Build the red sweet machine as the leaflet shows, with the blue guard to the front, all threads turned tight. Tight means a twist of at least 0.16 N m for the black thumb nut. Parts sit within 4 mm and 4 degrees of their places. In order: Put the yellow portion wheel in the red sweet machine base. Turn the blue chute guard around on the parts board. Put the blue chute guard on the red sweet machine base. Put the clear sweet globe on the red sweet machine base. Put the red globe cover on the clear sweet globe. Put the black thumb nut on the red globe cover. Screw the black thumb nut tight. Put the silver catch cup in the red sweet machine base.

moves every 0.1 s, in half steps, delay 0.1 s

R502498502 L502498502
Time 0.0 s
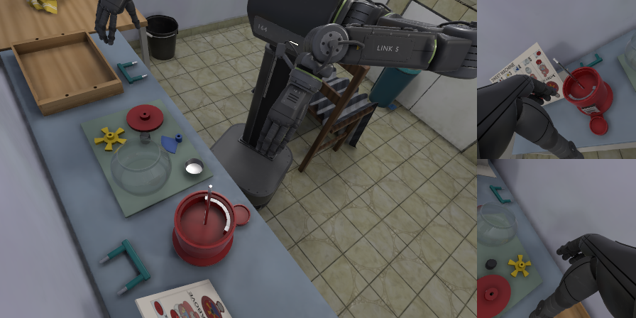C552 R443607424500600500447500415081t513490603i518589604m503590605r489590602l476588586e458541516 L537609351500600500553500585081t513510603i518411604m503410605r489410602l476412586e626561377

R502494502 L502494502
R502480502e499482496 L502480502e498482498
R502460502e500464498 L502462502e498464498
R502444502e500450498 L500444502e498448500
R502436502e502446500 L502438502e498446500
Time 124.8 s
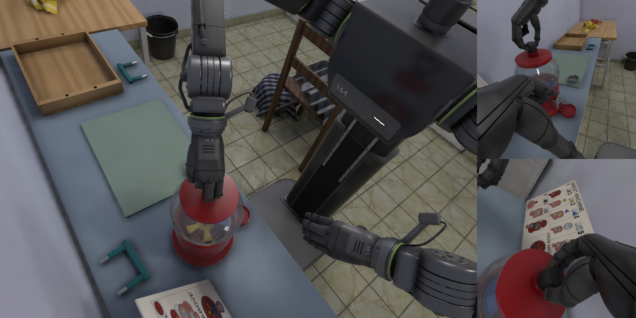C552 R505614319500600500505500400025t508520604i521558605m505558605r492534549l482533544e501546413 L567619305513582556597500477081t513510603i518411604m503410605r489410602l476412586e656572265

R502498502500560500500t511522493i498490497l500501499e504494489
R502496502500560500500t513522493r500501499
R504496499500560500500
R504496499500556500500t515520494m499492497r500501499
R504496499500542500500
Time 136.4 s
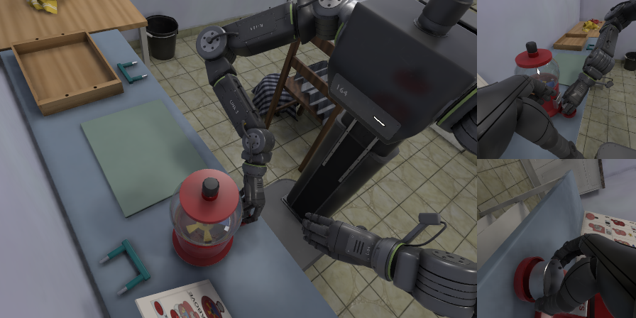C552 R531673335459588478547499412050t513504605i520566605m506567605r491535547l482535543e505612428 L567619305513582556597500477081t513510603i518411604m503410605r489410602l476412586e656573265

R506512499
R504514501
R502514502
R500514502
R500510502t501514500m499493498r500501500
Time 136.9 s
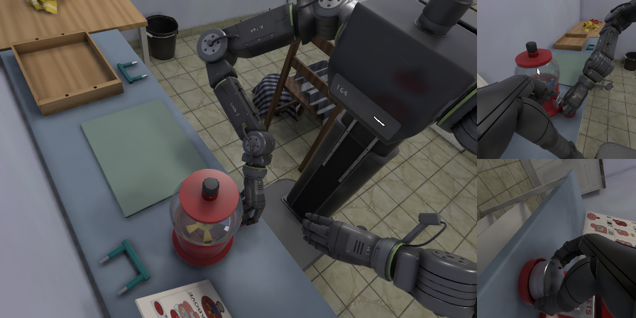C552 R532676335459588478547499412050t513504605i520566605m506567605r491535547l482535543e505613428 L567619305513582556597500477081t513510603i518411604m503410605r489410602l476412586e656573265

hold
hold
hold
Rt500508500i500497499m500497499
Rt499500500i501500500m501500500
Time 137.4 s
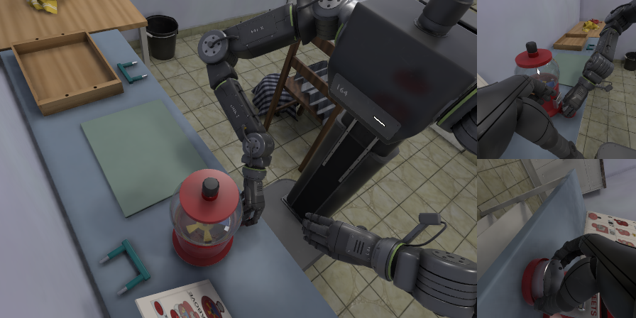C552 R532677335459588477547499412050t513504605i520565605m505567605r491536547l482535543e506614428 L567619305513582556597500477081t513510603i518411604m503410605r489410602l476412586e656573265

Rt500499500i500501500m500501500
Rt500498500i500502500m500501500
Rt500498500i500503500m500502500
Rt500498500i500503500m500503500
Rt500493500i500514500m500512500r500498502l500499503
Rt500490499i500516500m500515500r500497503
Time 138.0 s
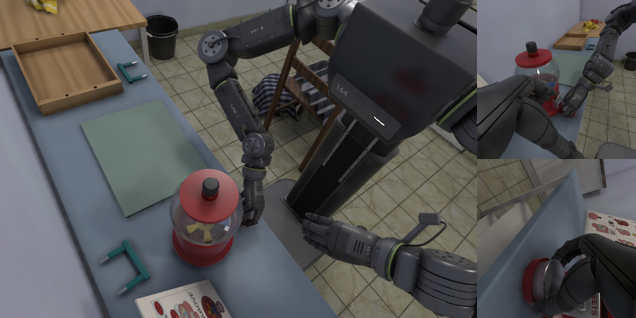C552 R532677335459588478547499412057t513500605i520569605m505570605r491536547l482535543e506614428 L567619305513582556597500477081t513510603i518411604m503410605r489410602l476412586e656573265

Rt500493499i500511500r500500504l500498505
Rt500499500i500506500r500500503l500499503
Ri500502500r500500502l500500503
Rr500500502
Rt500502500r500500502
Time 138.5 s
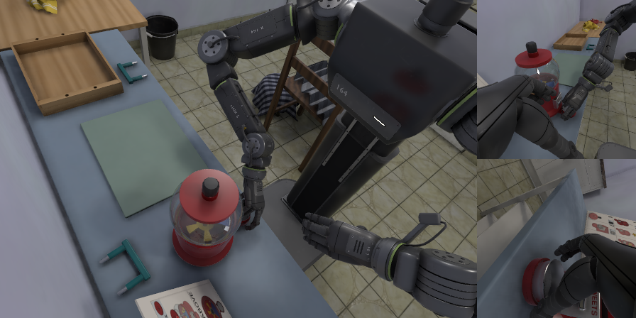C552 R532677335459588478547499412079t513493604i520585605m505584605r492534552l481533548e506614428 L567619305513582556597500477081t513510603i518411604m503410605r489410602l476412586e656573265

R500498502t500501500l501500501
Rr500500502
hold
R509480506e494488499
R523450514r500500501l500499501e488478502
R543426525
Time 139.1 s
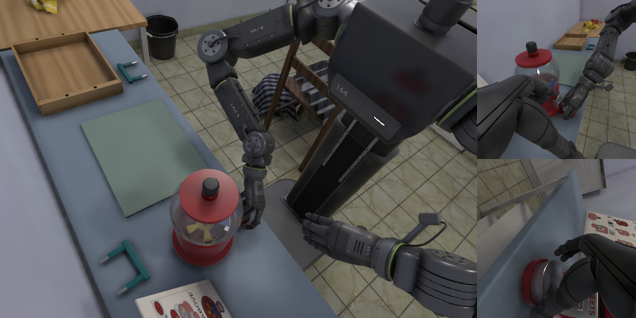C552 R533676335459588478547499412078t513494604i520585605m505584605r492534555l482533549e506614428 L567619305513582556597500477081t513510603i518411604m503410605r489410602l476412586e656573265

R566416537
R581414544
R590416551
R575432543
R548458528
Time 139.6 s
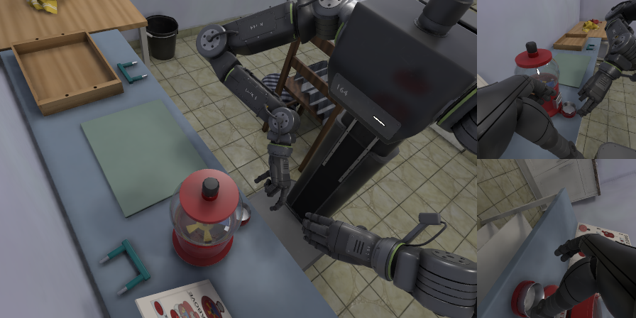C552 R547658343459588477547499412078t513494604i520585605m505584605r492534555l482532550e504611429 L567619305513582556597500477081t513510603i518411604m503410605r489410602l476412586e656572265

hold
hold
hold
hold
hold
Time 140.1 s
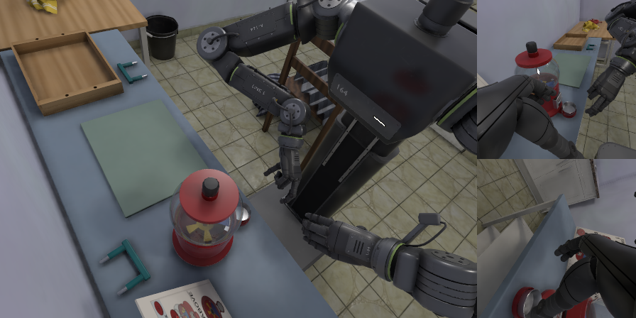C552 R551655346459588478547499412078t513494604i520585605m505584605r492534555l482532550e505612429 L567619305513582556597500477081t513510603i518411604m503410605r489410602l476412586e656572265

hold
hold
hold
hold
hold
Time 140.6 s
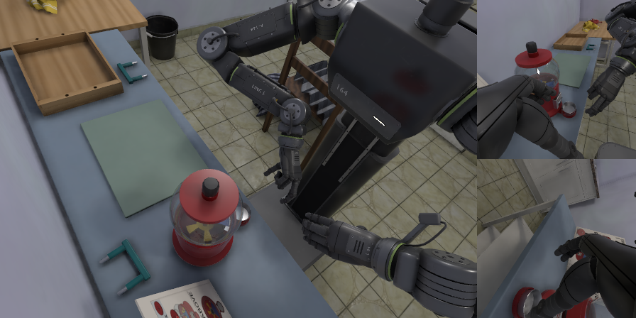C552 R551655346459588478547499412078t513494604i520585605m505584605r492534555l482532550e505612429 L567619305513582556597500477081t513510603i518411604m503410605r489410602l476412586e656572265

done
